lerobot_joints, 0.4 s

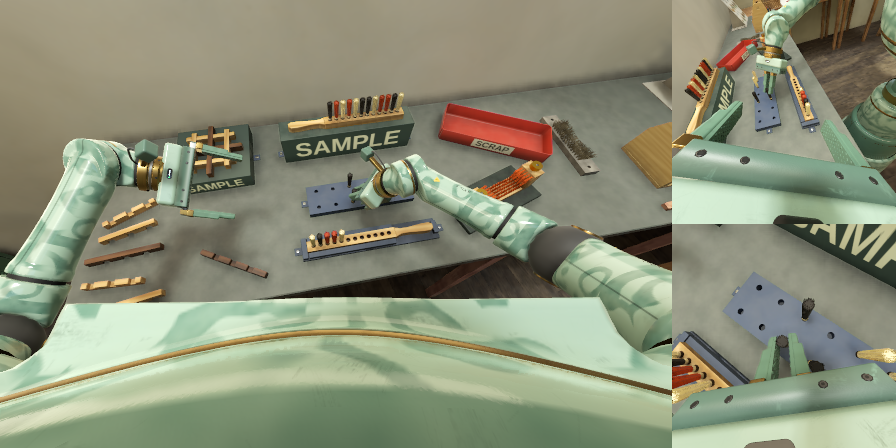R joints 37 25 -63 79 -144 52 -28, 486 -61 65, 33 47 -82, 84 -54 3, 14. L joints 9 40 -9 100 130 -94 109, 390 208 241, 8 -89 -44, -92 11 -38, 110. Torso joints 511. Camera 85 -1 678, 45 -1 -90, -1 -100 0
{"right_j1.pos": 36.6, "right_j2.pos": 24.7, "right_j3.pos": -62.9, "right_j4.pos": 79.0, "right_j5.pos": -144.2, "right_j6.pos": 52.0, "right_j7.pos": -28.3, "right_grip.pos": 13, "left_j1.pos": 9.2, "left_j2.pos": 40.5, "left_j3.pos": -8.9, "left_j4.pos": 99.9, "left_j5.pos": 130.2, "left_j6.pos": -93.6, "left_j7.pos": 109.4, "left_grip.pos": 100, "t1.pos": 511.2}

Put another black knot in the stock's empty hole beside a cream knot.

{"right_j1.pos": 38.7, "right_j2.pos": 26.9, "right_j3.pos": -63.2, "right_j4.pos": 82.6, "right_j5.pos": -139.9, "right_j6.pos": 55.7, "right_j7.pos": -34.8, "right_grip.pos": 11, "left_j1.pos": 9.1, "left_j2.pos": 40.4, "left_j3.pos": -8.8, "left_j4.pos": 99.9, "left_j5.pos": 130.2, "left_j6.pos": -93.6, "left_j7.pos": 109.4, "left_grip.pos": 100, "t1.pos": 511.7}
